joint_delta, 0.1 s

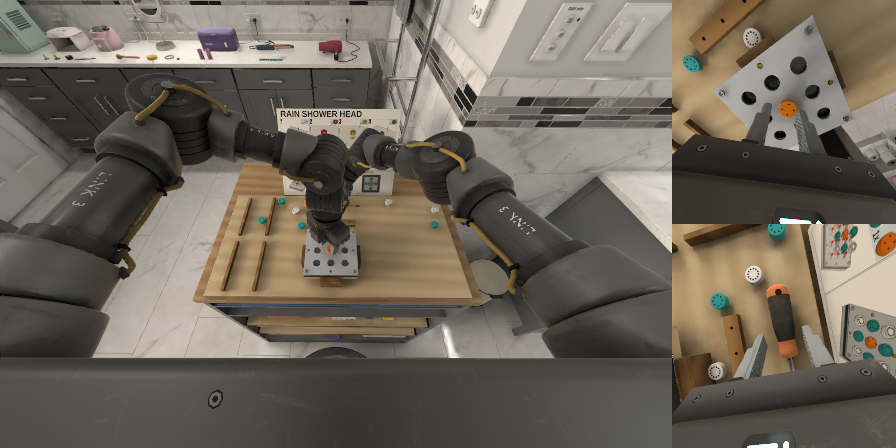R joints 82 -6 -124 38 -34 36 65, 660 38 45, 0 49 -87, 100 0 0, 50. L joints 93 2 -109 102 -71 0 144, 442 20 103, -1 0 -100, -71 -70 0, 35. Torso joints 827. Base. Head 0 54. Camera 124 -1 653, 58 0 -81, 0 -100 0

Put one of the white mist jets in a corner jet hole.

R542492465533483540450495 L524562498563501505498500 T499 B500500500
